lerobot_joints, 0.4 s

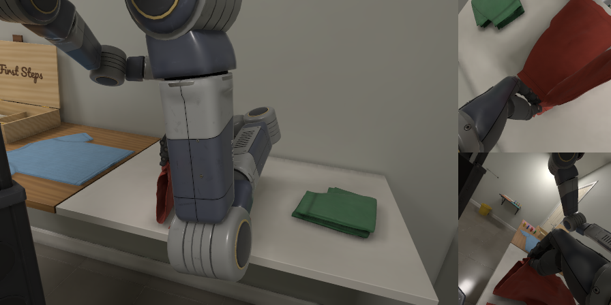R joints 79 11 -96 102 83 -96 -80, 255 15 171, -21 51 -83, -31 77 56, 0, tips 13 38 124, 22 48 125, 3 50 127, -13 47 121, -27 49 109. L joints 20 60 -79 64 60 -83 -27, 507 119 95, -21 52 -83, -31 77 56, 0, tips 17 -39 125, 22 -53 126, 8 -52 126, -13 -47 121, -27 -49 109. Torso joints 658. Base. Camera -186 -479 462, 75 54 -37, 61 -79 7
{"right_j1.pos": 79.0, "right_j2.pos": 11.4, "right_j3.pos": -96.1, "right_j4.pos": 102.4, "right_j5.pos": 83.1, "right_j6.pos": -96.1, "right_j7.pos": -80.1, "right_grip.pos": 0, "right_thumb_x.pos": 12.8, "right_thumb_y.pos": 38.2, "right_thumb_z.pos": 123.9, "right_index_x.pos": 21.9, "right_index_y.pos": 48.4, "right_index_z.pos": 125.1, "right_middle_x.pos": 3.2, "right_middle_y.pos": 49.9, "right_middle_z.pos": 126.6, "right_ring_x.pos": -12.6, "right_ring_y.pos": 47.2, "right_ring_z.pos": 121.4, "right_little_x.pos": -27.3, "right_little_y.pos": 49.4, "right_little_z.pos": 109.4, "left_j1.pos": 20.3, "left_j2.pos": 59.9, "left_j3.pos": -79.2, "left_j4.pos": 63.7, "left_j5.pos": 59.8, "left_j6.pos": -82.8, "left_j7.pos": -26.6, "left_grip.pos": 0, "left_thumb_x.pos": 16.9, "left_thumb_y.pos": -39.0, "left_thumb_z.pos": 125.4, "left_index_x.pos": 21.9, "left_index_y.pos": -52.9, "left_index_z.pos": 126.3, "left_middle_x.pos": 7.9, "left_middle_y.pos": -51.8, "left_middle_z.pos": 125.7, "left_ring_x.pos": -12.6, "left_ring_y.pos": -47.1, "left_ring_z.pos": 121.4, "left_little_x.pos": -27.1, "left_little_y.pos": -48.6, "left_little_z.pos": 109.5, "t1.pos": 657.9, "forward.pos": 0.0, "left.pos": 0.0, "turn_left.pos": 0.0}

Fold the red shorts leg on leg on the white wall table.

{"right_j1.pos": 83.4, "right_j2.pos": 13.1, "right_j3.pos": -99.6, "right_j4.pos": 99.9, "right_j5.pos": 84.3, "right_j6.pos": -96.2, "right_j7.pos": -83.8, "right_grip.pos": 0, "right_thumb_x.pos": 20.4, "right_thumb_y.pos": 75.0, "right_thumb_z.pos": 104.2, "right_index_x.pos": 18.0, "right_index_y.pos": 26.9, "right_index_z.pos": 114.2, "right_middle_x.pos": 5.4, "right_middle_y.pos": 36.6, "right_middle_z.pos": 118.9, "right_ring_x.pos": -12.5, "right_ring_y.pos": 46.6, "right_ring_z.pos": 122.1, "right_little_x.pos": -27.2, "right_little_y.pos": 49.3, "right_little_z.pos": 109.4, "left_j1.pos": 18.0, "left_j2.pos": 59.7, "left_j3.pos": -78.8, "left_j4.pos": 61.2, "left_j5.pos": 59.8, "left_j6.pos": -81.8, "left_j7.pos": -26.8, "left_grip.pos": 0, "left_thumb_x.pos": 20.2, "left_thumb_y.pos": -80.7, "left_thumb_z.pos": 102.5, "left_index_x.pos": 18.9, "left_index_y.pos": -29.5, "left_index_z.pos": 115.3, "left_middle_x.pos": 5.0, "left_middle_y.pos": -40.8, "left_middle_z.pos": 119.9, "left_ring_x.pos": -12.5, "left_ring_y.pos": -47.8, "left_ring_z.pos": 121.9, "left_little_x.pos": -27.0, "left_little_y.pos": -48.6, "left_little_z.pos": 109.4, "t1.pos": 657.9, "forward.pos": -0.2, "left.pos": 0.0, "turn_left.pos": 0.0}
